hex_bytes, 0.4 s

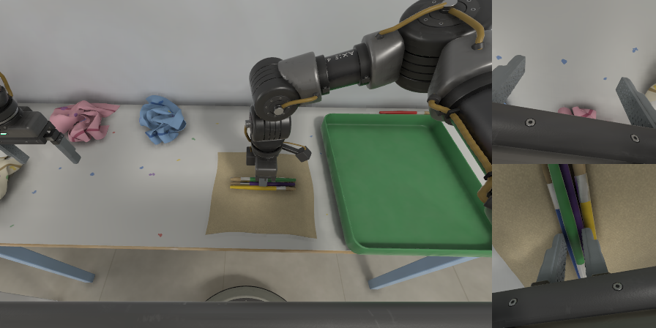R 46 544 337, 0 100 0, -3 0 -100, 20. L -450 434 323, 0 100 0, -100 0 0, 110. Base. Head 0 55. Camera 572, 0 82 57, 100 0 0

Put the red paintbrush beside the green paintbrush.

80B7FF7B6800800800C05800800800800800800000800800800800800
